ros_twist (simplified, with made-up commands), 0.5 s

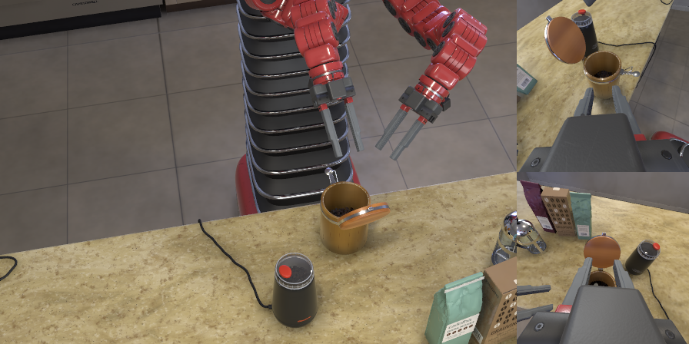R 701 -46 291, 79 11 -61, 15 -99 0, 35. L 641 61 200, 42 -67 -61, -85 -53 0, 30. Camera 1668 -337 1399, -65 7 -76, 16 99 -5

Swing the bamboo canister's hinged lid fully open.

finished: true
